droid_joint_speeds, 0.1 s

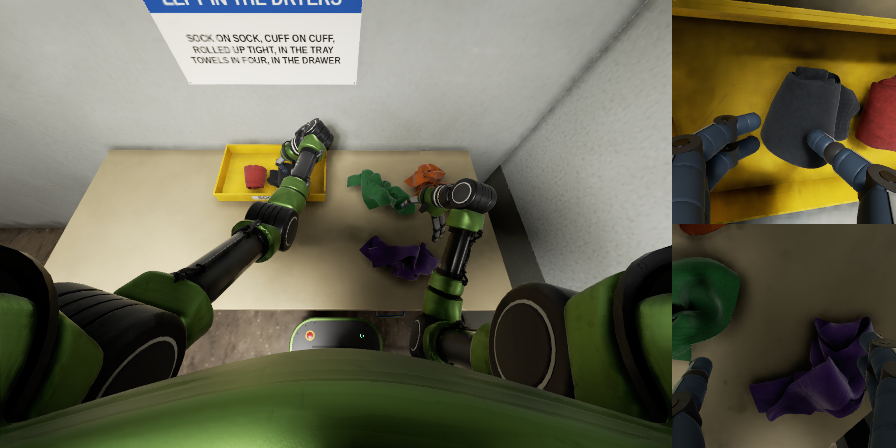R joints 16 -2 122 31 -94 136, 466 -275 938, 0 0 -100, -79 -61 0, 126, tips 0 -75 145, 12 74 147, -12 74 146. L joints -16 41 49 -51 -96 -77, 704 164 892, 11 18 -98, 4 98 19, 41, tips 0 30 144, 12 -29 145, -12 -29 146. Torso joints 653. Base. Head 0 63. Camera 98 -1 1639, 45 0 -89, 0 -100 0

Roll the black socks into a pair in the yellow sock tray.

[0.00, 0.00, 0.00, 0.00, 0.00, 0.00, 0.00, 0.000, 0.000, 0.000, 0.000, 0.000, 0.000, 0.000, 0.000, 0.000, -0.03, 0.11, -0.32, -0.03, 0.06, 0.20, 0.69, 0.000, 0.085, 0.021, 0.000, -0.073, 0.016, 0.000, -0.074, 0.016, 0.000, 0.000, 0.000, 0.00, 0.00, 0.00]
